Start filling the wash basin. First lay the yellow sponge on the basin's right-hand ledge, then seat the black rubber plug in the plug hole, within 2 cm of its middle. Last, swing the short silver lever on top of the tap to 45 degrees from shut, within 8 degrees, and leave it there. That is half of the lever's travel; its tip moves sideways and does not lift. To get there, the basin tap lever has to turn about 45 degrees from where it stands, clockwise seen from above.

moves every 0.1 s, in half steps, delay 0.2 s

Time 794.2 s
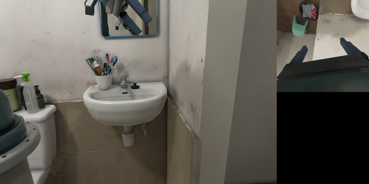C517 R500493392565576498479521595110

hold
R496504507
R489512517502500501500
R477526537502498504500
R462540559503498507500
R448552576505498508500
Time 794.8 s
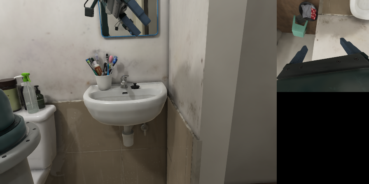C517 R497496397564577499478520595110

R441556588506498509497
R437558595507496511500
R434556596507496511495
R435556594507498511500
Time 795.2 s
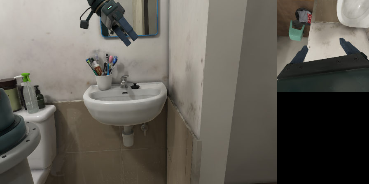C517 R485507414559581503475515596102

R435556594505498510494
R438560593507496511500
R438562593507496511494
R442566591507496511500
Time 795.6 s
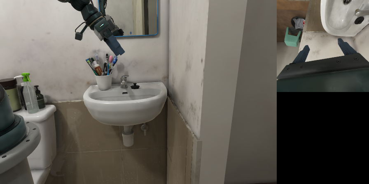C517 R473519432553585508473509596090

R445570589507498511500
R457570574507498511500
R469564558505498510500
R480550540505498508500
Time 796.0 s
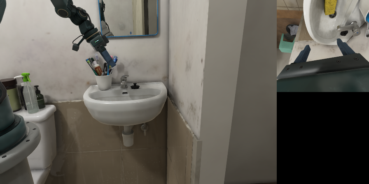C517 R463532448546588512471503596090

R490536524504498505500
R497520512
R501510503
hold
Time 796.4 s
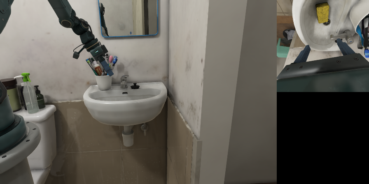C517 R461539453544589514470500595090

hold
hold
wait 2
R501516503499498502500
R500538507497496501497
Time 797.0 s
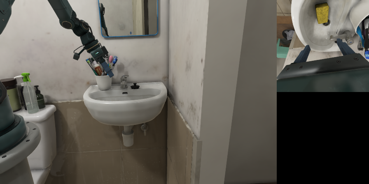C517 R461539453544589514470500595090

R501572510496494502500
R499598513494492501500
R499612513494492501500
R499614513496492500500
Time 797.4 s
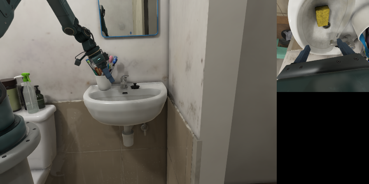C517 R461551455542590513467502594087

R498608511497492501500
R499598509496492502500
R500582504496494502500
R500566504497494501500
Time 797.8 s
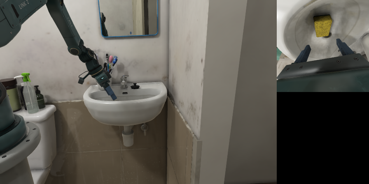C517 R460572457541590512461505592087

R499544502
R499528502
hold
R500504500
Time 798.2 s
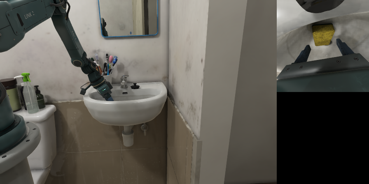C517 R460583457540591512459506591087

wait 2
R498516499
R498532499
R498540499
R500534500
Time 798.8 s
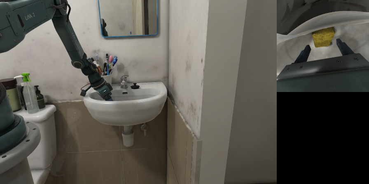C517 R460585457540591512459506591087

R500522500
hold
hold
R500500500500500500460
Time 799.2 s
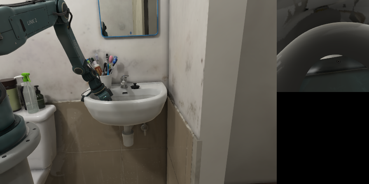C517 R460591457540591512459506591087

R500500500500500500460
R500500500500500500460
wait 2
R500500500500500500474
hold
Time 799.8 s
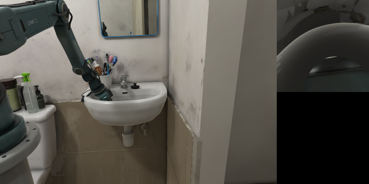C517 R460591457540591513459506591052

hold
hold
R500500500500500500495
R501498498
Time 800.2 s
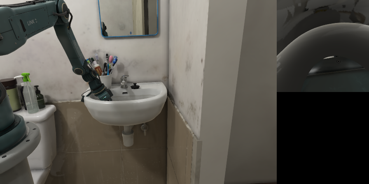C517 R460591457540591513459506591047

R502482497498498499500
R509464494498494499500
R523434486498492496500
R539414479499490494500
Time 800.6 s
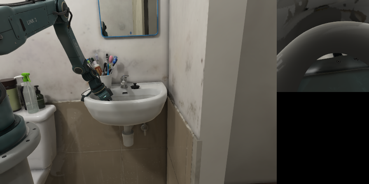C517 R461586456541590513457507590047

R550404479501488494500
R562406484501488494500
R571410495501488494500
R577416508503488495500
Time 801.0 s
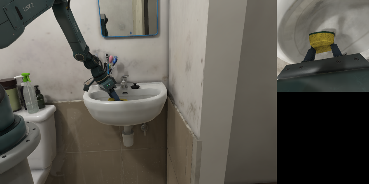C517 R472568453543589517450508586047

R583426525503488495500
R584438543505488496500
R584454561505488496500
R580470575507490497500
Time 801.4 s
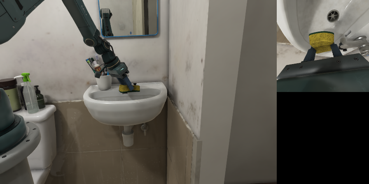C517 R486555457544587521444508583047

R575486588508490495500
R565500592508490495500
R551512588508490498500
R541522582508492498500
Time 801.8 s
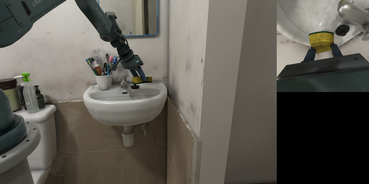C517 R501551473544585528439506579047

R531532576508492498500
R525548567510492499500
R516552550510494499500
R508540529507496500500
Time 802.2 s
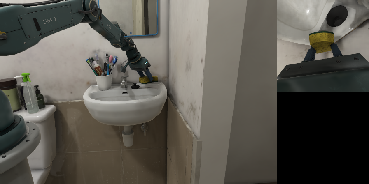C517 R507557488543583535434502575047

R501522510
hold
R500506500
hold
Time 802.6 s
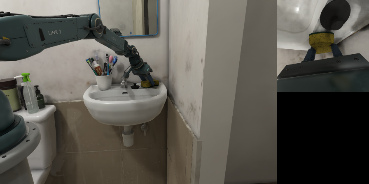C517 R508563492543582538433500574047

hold
R498502499500500500527
hold
hold
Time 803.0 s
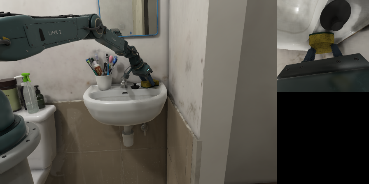C517 R509563492543582538433500574047

hold
hold
hold
hold
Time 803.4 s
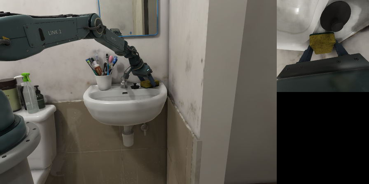C517 R508563492543582538433500574074

R500484500
R500466500501502503500
R497454498512520519500
R493454496528540538500
R486460489535556554500
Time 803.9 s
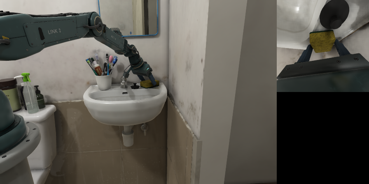C517 R508559491542582538434499575074

R480470483533562560487
R470480479527564563500
R467484477524566564475
R463490477518568565500
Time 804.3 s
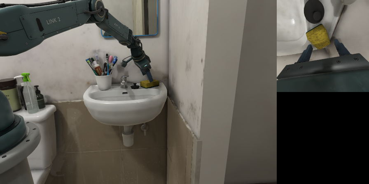C517 R504552489525586544479460589064

R461494476513570567489
R459500479508570566500
R460504480504568566493
R463510487500568566500
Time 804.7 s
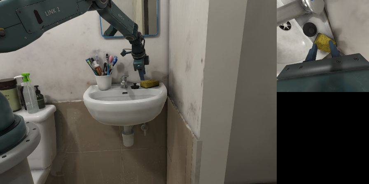C517 R497550484507589546540455580038

R470514491496566563500
R476520497493560557500
R483520501491550546500
R491518504492536532500
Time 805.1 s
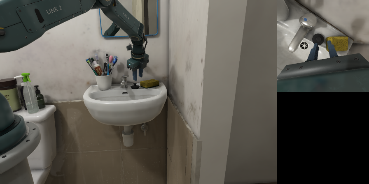C517 R491552482492589546580479556031

R495512504494522522500
R496508502495510511500
hold
hold
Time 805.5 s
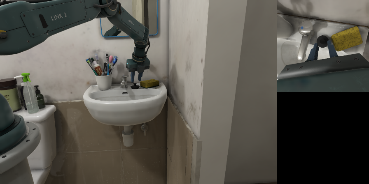C517 R489555483483588544593499537031

hold
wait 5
R498506503
R498514508
R495522511
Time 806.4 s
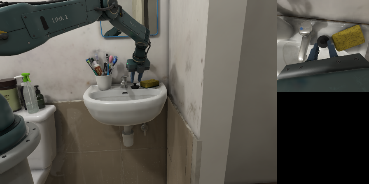C517 R489556483483588543593500537031

R494526513
R495520511
R498516508
R500506504
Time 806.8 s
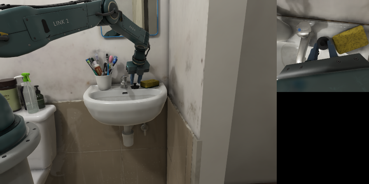C517 R488560485483589543593500537031

hold
R500500500
R500500500502502501469
hold
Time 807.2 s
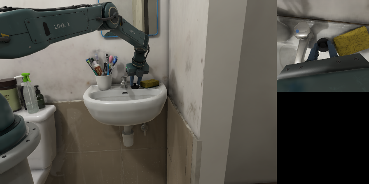C517 R488561486483588543593500537031

hold
hold
hold
hold
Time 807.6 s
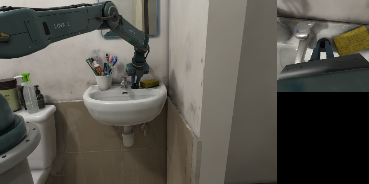C517 R488561486483588544593500536016

R498498496498496499500
R496494491499490497500
R491490476499482497500
R487488457498472496500
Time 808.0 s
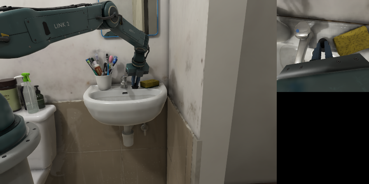C517 R487561485482588543592500539012

R489494446498464496500
R500504446498460496500
R511522455498462499500
R515538465497462501500
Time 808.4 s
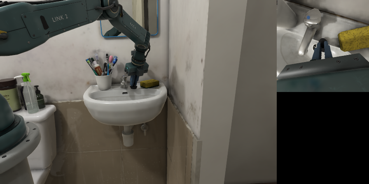C517 R486560475475590536580498561011

R502562473499462502500
R483582478501462503500
R464592482502468504500
R455588486501476503500
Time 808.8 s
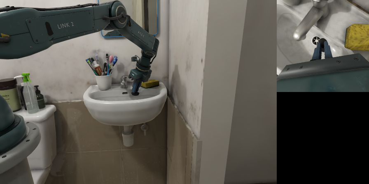C517 R485573470465589528561499579011

R452574489501482503500
R458558493501488503500
R468544494
R480526497500496500500
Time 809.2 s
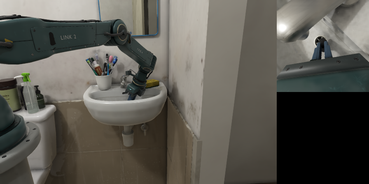C517 R477586468460588524552500585011

R488516497500498500500
hold
hold
hold
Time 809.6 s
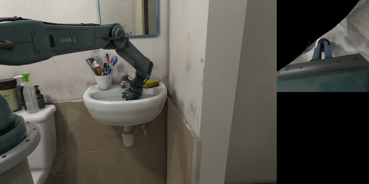C517 R474590467460588524551500586011

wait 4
R500506500
R500514500
R500518500
R500518500
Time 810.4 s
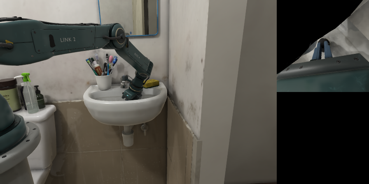C517 R474591467460588524551500586011

R500514500
R500512500
hold
hold
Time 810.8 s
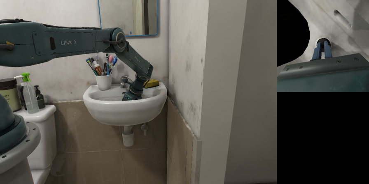C517 R474593467460588524551500586011

R500504500
R500502500500500500517
R500500500
hold
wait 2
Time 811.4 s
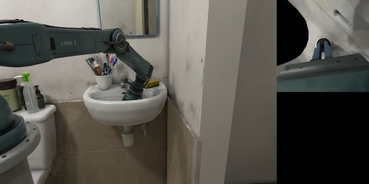C517 R474593467459588524551500586018

hold
R502498501
R507486500500496496500
R517468499501490494500
R531436503505488491500
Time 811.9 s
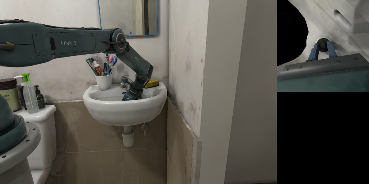C517 R475593467460589524550499586028

R545412507510490492500
R546390517512496496500
R540384520513502501511
R524376529519510507500
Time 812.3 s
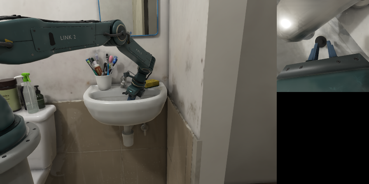C517 R481580468463589526545493589028

R507378535524518515530
R483394551524526526500
R465418565525534536510
R454458578518538547500
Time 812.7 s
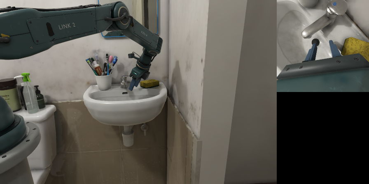C517 R485556474460582540553485584058

R454492582513536551500
R461520567508526540500
R465528549504514524500
R477522530503506511500
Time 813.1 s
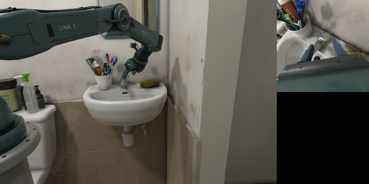C517 R477549489450563559574495567063

R485518517
hold
hold
hold
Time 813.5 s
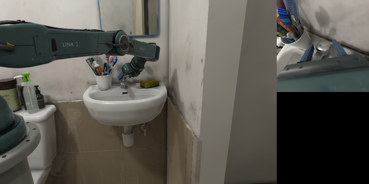C517 R472553495448558563577500564063

R500500500500500500460
R500500500500500500460
R500500500500500500460
R500500500500500500460
R503500502500502500490
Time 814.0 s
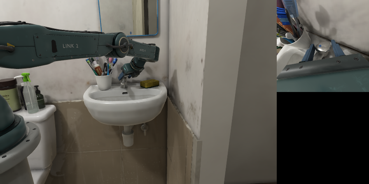C517 R472553494448558562577500564050

R503500502500502500490
R502500504500502500490
R504498505500506500500
R504500505500512500500
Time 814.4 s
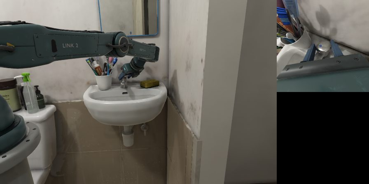C517 R472553494448559562577501564050

R504500505501520498500
R505500503501526498500
R507500504501530498500
R507500504501536498500
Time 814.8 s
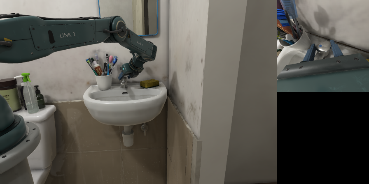C517 R473553494456559568585501553050

R507500504501540498500
R508500502501542498500
R508500502501542498500
R508500502499542497500
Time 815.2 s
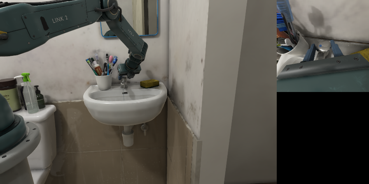C517 R473553494475559577595501530050

R508500502499542497500
R508500502500542496500
R508500502502538497500
R506500501502530497500
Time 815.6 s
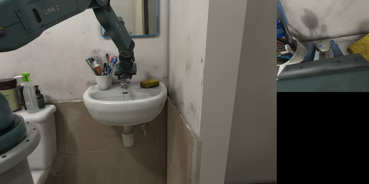C517 R474553494494559580600502506050

R506500501500522496500
hold
hold
hold
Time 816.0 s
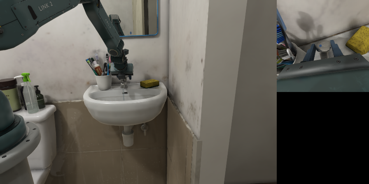C517 R474553493506559580600502491049

hold
R500500500500500500500
hold
hold
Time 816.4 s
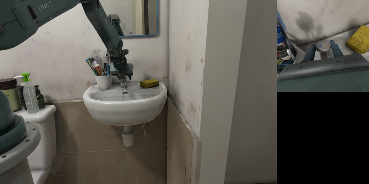C517 R474553493506559580600502491049

hold
R500500500500500500513
hold
hold
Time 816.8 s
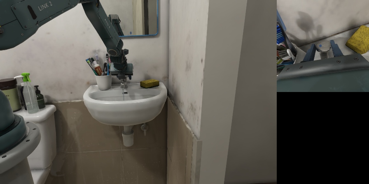C517 R474553493506559580600502491049

hold
hold
hold
hold
